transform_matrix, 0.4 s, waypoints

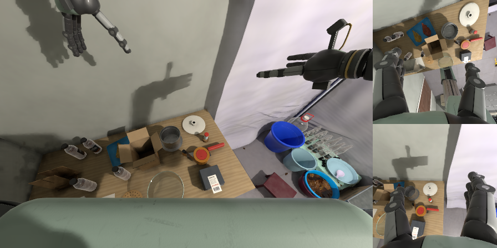R 516 -308 616, 74 43 -52, 47 -88 -5, 126, tips 0 -75 145, 23 74 147, 0 74 147, -23 74 147. L 546 263 671, 0 0 -100, 0 -100 0, 126, tips 0 76 145, 23 -74 147, 0 -74 147, -23 -74 147. Base. Head 0 54. Camera 127 -1 849, 58 0 -82, 0 -100 0
right matrix: 0.476 0.470 0.743 0.516 0.204 -0.881 0.426 -0.308 0.855 -0.051 -0.516 0.616; gripper: 0.126; thumb: 0.000 -0.075 0.145; index: 0.023 0.074 0.147; middle: 0.000 0.074 0.147; ring: -0.023 0.074 0.147
left matrix: 1.000 0.000 -0.002 0.546 0.000 -1.000 0.002 0.263 -0.002 -0.002 -1.000 0.671; gripper: 0.126; thumb: 0.000 0.076 0.145; index: 0.023 -0.074 0.147; middle: 0.000 -0.074 0.147; ring: -0.023 -0.074 0.147
base: 0.000 0.000 0.000
head: 0.000 0.951

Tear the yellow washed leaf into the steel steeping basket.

right matrix: 0.627 0.234 0.743 0.536 -0.170 -0.890 0.423 -0.280 0.760 -0.392 -0.518 0.609
left matrix: 1.000 0.000 -0.001 0.546 0.000 -1.000 0.001 0.263 -0.001 -0.001 -1.000 0.671
